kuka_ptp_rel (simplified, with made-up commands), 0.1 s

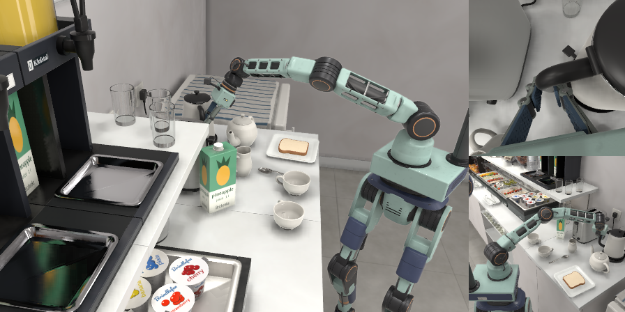R joints 50 64 -47 53 -105 -62 -67, 405 -691 131, 49 -26 -83, -52 -86 -3, 20. Torso joints 428. Camera 1410 434 873, -63 -59 -50, -70 72 3

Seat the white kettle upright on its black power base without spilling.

PTP_REL {A1 -0.06, A2 0.13, A3 0.14, A4 0.31, A5 0.19, A6 0.30, A7 -0.34}
GRIP(0.0)
